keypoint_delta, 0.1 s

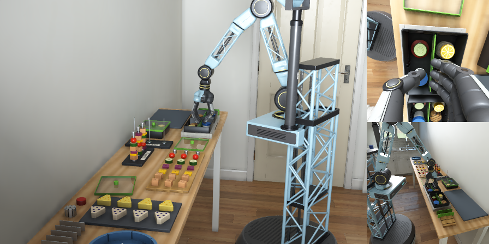R 109 730 2650, -7 100 1, -98 -7 19, 10, tips 0 -18 176, 30 15 178, 0 15 178, -30 15 178. Base. Camera 1688, 0 27 96, 100 0 0

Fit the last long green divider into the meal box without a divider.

R504482515496500500505500502t500500500i500499500m500500500r500499500 B500500500
